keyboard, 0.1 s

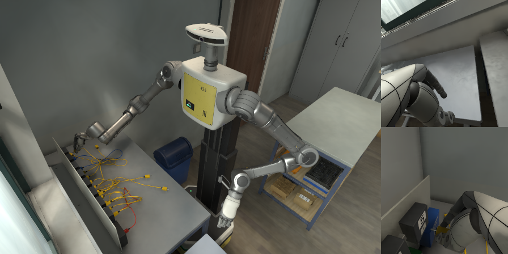R -649 998 1042, -38 87 -32, -64 0 76, 4, tips 16 36 134, 17 64 136, 7 49 67, -11 46 60. L 187 1028 618, -16 99 6, 29 -1 96, 18, tips 15 -27 135, 16 -75 135, 7 -47 80, -11 -43 71. Base. Camera 1146, 3 61 79, 100 -4 0

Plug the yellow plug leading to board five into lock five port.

R> f1 s1 x4 thumb 0 1 0 L> x1
